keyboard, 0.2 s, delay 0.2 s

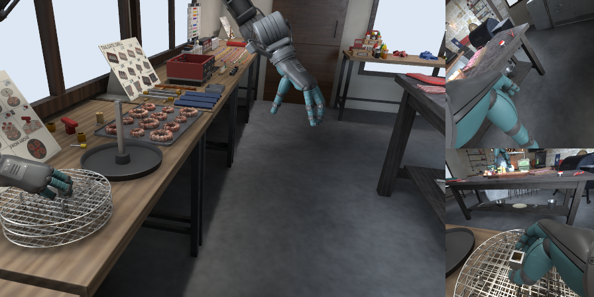R -366 416 657, 12 79 60, 98 0 -19, 43, tips 15 18 124, 23 76 125, 6 76 125, -10 40 66. L 194 266 806, 0 100 0, -76 0 65, 96, tips 15 12 123, 21 -106 124, 4 -106 125, -13 -107 122. Base. Camera 1368, 2 42 91, 100 -5 0

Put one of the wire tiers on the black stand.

R> x21 thumb 0 12 0 index 0 -11 0 middle 0 -11 0
